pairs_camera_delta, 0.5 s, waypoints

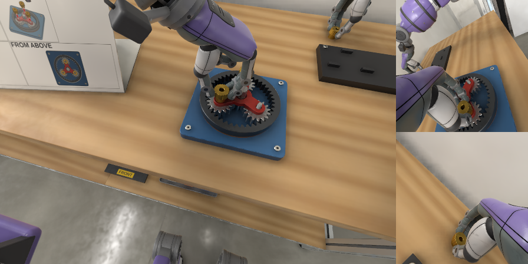R 371 -273 482, 0 51 86, 3 -86 51, 20, tips 15 29 124, 23 65 125, 7 63 125, -11 43 55. L 41 -73 314, 0 49 87, -99 12 -7, 19, tips 16 -29 124, 24 -63 126, 5 -62 126, -10 -41 58. Base. Head 15 60. Camera 303, 0 -50 -86

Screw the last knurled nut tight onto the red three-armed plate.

R: position x=+0 y=+0 z=+0 rotation rx=+0.4 ry=-0.4 rz=+0.3 grip=-15 thumb thumb_x=+1 thumb_y=+10 thumb_z=-3 index index_x=-1 index_y=-6 index_z=-2 middle middle_x=-1 middle_y=-5 middle_z=-2 ring ring_x=+1 ring_y=-1 ring_z=+1 | L: position x=-1 y=+0 z=+1 rotation rx=-0.8 ry=+27.7 rz=+48.1 grip=-14 thumb thumb_x=-1 thumb_y=-8 thumb_z=-2 index index_x=-1 index_y=+8 index_z=-2 middle middle_x=+1 middle_y=+7 middle_z=-3 ring ring_x=+0 ring_y=-2 ring_z=-2 | base forward=+0 left=+0 turn_left=+0.0
